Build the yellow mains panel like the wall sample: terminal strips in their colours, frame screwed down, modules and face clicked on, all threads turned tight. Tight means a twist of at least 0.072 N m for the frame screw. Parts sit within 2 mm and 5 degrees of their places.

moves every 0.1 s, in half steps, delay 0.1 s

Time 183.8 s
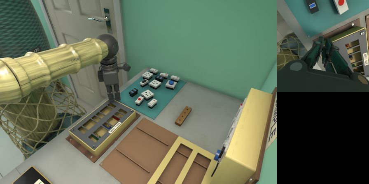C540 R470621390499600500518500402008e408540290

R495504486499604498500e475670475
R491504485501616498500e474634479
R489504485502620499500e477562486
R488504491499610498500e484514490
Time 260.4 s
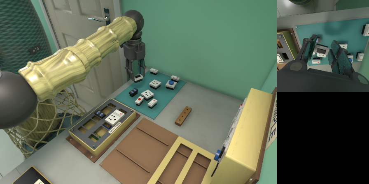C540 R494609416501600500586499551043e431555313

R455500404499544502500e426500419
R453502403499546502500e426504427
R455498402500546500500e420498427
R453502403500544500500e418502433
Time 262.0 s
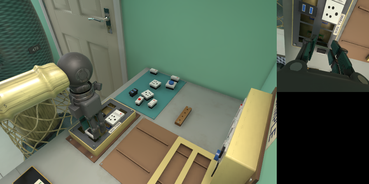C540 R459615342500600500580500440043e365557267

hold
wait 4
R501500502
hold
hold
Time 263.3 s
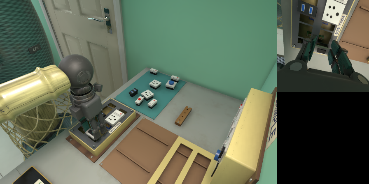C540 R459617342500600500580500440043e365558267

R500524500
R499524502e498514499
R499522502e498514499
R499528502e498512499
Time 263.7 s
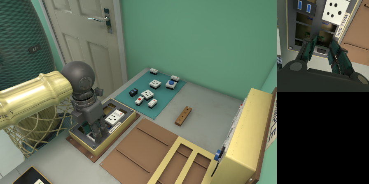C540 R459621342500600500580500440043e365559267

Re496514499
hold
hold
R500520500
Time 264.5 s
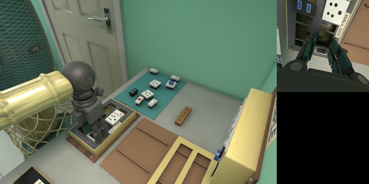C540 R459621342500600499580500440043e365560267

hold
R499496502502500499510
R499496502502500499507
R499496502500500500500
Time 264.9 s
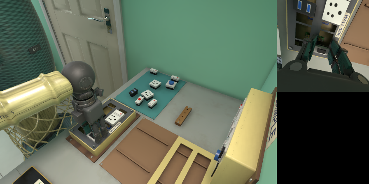C540 R459621342500600499580500440043e365559267

hold
R500492500
R500476500
R508466517e515492504
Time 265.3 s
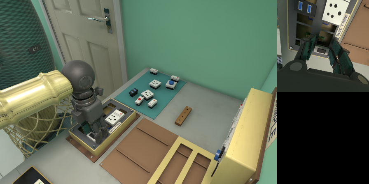C540 R459620343500600500580500440050e365559267

R521468545e544494513
R538480570e572498525
R548490587e592502536
R550498596e600500545
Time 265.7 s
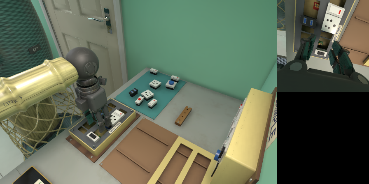C540 R463614351500600500580500440050e374557270

R549502599e600502551
R551500598e596506554
R551498598e593500557
R551500598e591502563
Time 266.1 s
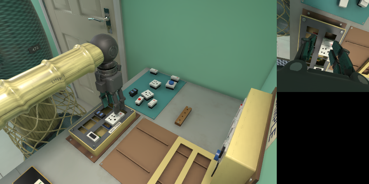C540 R472613369499600500580500440050e396558281

R549500597e586504566
R551500598e585502572
R552500596e578500572
R552498596e574504575
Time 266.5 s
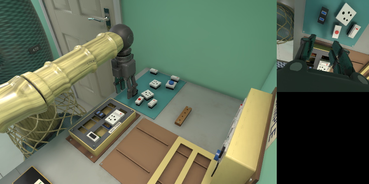C540 R485613392499600500580500440050e415558295

R549498597e571502578
R549500597e568502582
R550502596e563504584
R552498596e560500588
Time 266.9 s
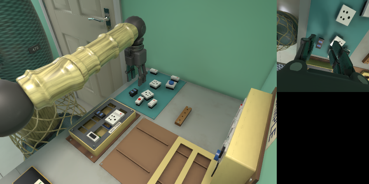C540 R494613411499600500580501440050e431558313

R551500598e555496589
R551502598e551502592
R552498594e546494593
R545506588e539502589
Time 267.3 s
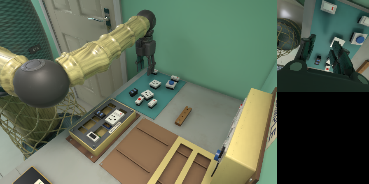C540 R506614432499600500580501440050e444558333

R539522574e530514576
R529530549e518512550
R513540522e507522522
R503528503
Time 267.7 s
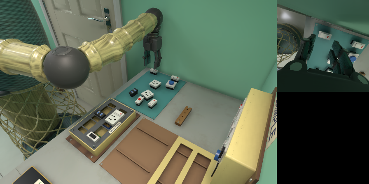C540 R515616450499600500580501440050e451560350

R501514498
hold
hold
hold
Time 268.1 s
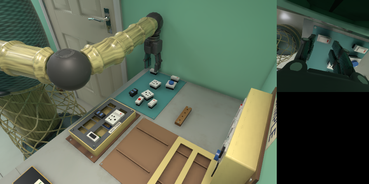C540 R516621452500600500580500440050e451562350

hold
hold
R499500498
hold
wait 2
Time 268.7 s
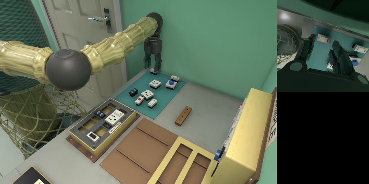C540 R516621451500600500580500440050e451562350

R500510500
R500522500
R500528500
R500524500e498518499
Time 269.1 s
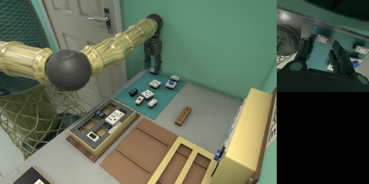C540 R516623451500600500580500440050e451562350

R500514500
hold
hold
R498500499500500500460
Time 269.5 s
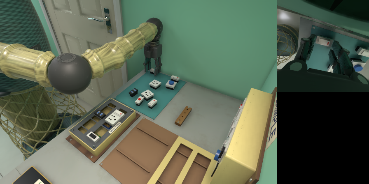C540 R516627451500600500580500440050e451565350

R498500499500500500460
R500500500500500500460
R500500500500500500490
R500500500500500500490
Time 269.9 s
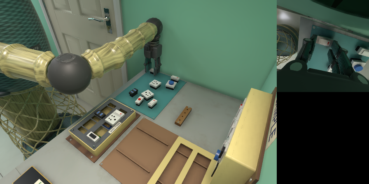C540 R516627451500600500580500440043e451565350

R500500500500500500490
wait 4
R499484502
R499464502
R498444499e501472496
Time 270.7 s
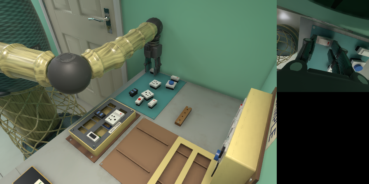C540 R516626451500600500580500440043e451564350

R496434493e498474491
R485438478e492472473
R471448459e483472452
R453470436e471490428
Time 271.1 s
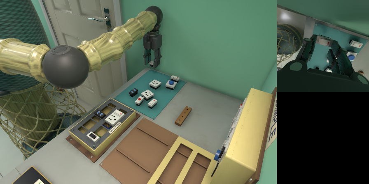C540 R515613449500600500580500440043e450557347

R443484417e460492409
R437502409e452504405
R437502409e448502406
R437500409e444500407
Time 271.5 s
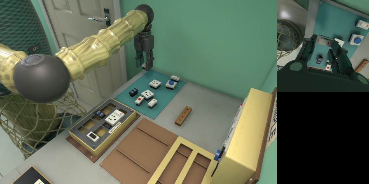C540 R503609433501600500580500440043e442556329

R435502409e440506412
R439498408e434502413
R439498410e432498418
R434506411e425504416
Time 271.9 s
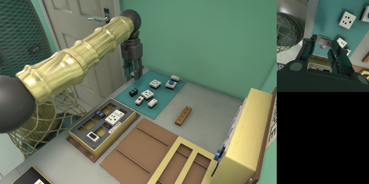C540 R490608413501600500580500440043e428556309

R437502409e420502419
R437498409e417498423
R436500411e413502428
R437500409e410500433
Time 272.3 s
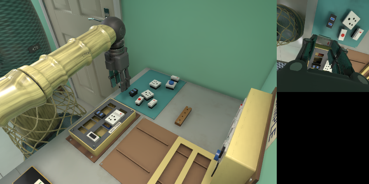C540 R476609393501600500580500440043e411556292

R437498407e402494433
R437502409e397500436
R439500410e397500444
R445506418e401500452
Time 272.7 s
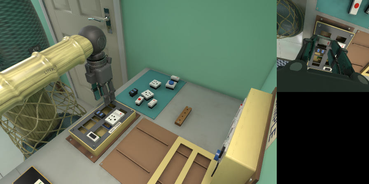C540 R463609376500600500580500440043e390557277

R452514432e414504463
R471526459
R489532485
R500524500
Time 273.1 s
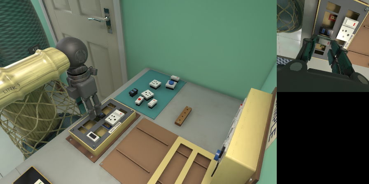C540 R452612359500600500580500440043e372557269

hold
hold
R500498500
R500500500
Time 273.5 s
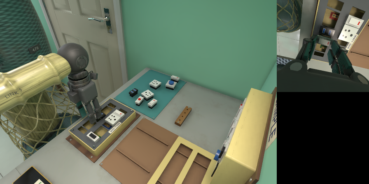C540 R452615359500600500580500440043e372558269

R502506501
R501512502
R501518502
R500522500
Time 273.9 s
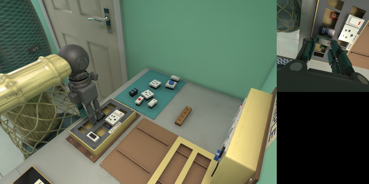C540 R452617359500600500580500440043e372559269

R500526500e496520499
R500534500
R500526500
R500526500
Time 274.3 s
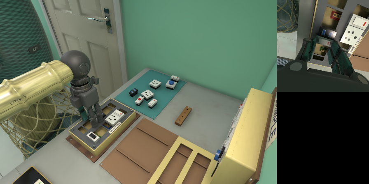C540 R452621359500600500580500440043e372562269

R500528500
hold
hold
R500520500
